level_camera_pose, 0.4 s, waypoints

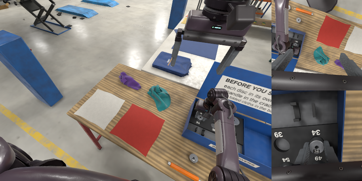R 384 665 367, 0 100 0, -88 0 48, 32. L 164 209 274, 0 100 0, -96 0 30, 110. Base. Head 17 49. Camera 759, 0 75 66, 100 0 0
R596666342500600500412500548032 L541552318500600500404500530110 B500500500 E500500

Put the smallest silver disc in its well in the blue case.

R596668342500600501412500548023
